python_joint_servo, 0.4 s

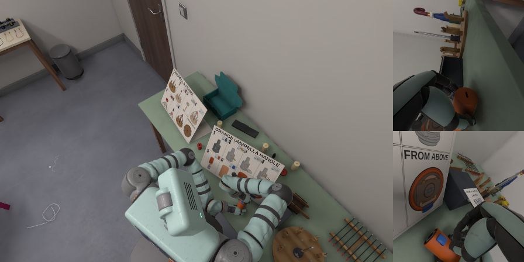R joints 88 25 -113 103 -136 107 -29, 360 -130 72, 0 1 -100, 10 -100 -1, 0, tips 14 34 90, 16 41 91, 6 38 53. L joints 69 8 -117 93 -6 -68 96, 334 -135 23, 61 -16 -77, -12 95 -30, 32, tips 12 -13 105, 18 -57 105, 3 -58 105. Torso joints 299. Base. Camera -50 -204 1382, 40 35 -84, 59 -80 -5
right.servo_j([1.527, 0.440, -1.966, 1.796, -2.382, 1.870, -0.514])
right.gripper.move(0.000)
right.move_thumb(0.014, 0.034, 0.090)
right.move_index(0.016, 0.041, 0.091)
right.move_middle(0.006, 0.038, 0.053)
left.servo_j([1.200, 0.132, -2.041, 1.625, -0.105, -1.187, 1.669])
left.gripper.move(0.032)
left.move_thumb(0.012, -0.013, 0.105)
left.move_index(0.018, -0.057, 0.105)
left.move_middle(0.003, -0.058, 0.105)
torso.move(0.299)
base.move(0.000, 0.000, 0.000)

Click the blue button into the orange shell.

right.servo_j([1.545, 0.469, -1.967, 1.834, -2.378, 1.872, -0.510])
right.move_thumb(0.015, 0.033, 0.088)
right.move_index(0.016, 0.046, 0.089)
right.move_middle(0.005, 0.038, 0.055)
left.servo_j([1.199, 0.132, -2.041, 1.626, -0.105, -1.188, 1.668])
left.gripper.move(0.017)
left.move_thumb(0.014, -0.031, 0.101)
left.move_index(0.017, -0.047, 0.102)
left.move_middle(0.003, -0.050, 0.102)
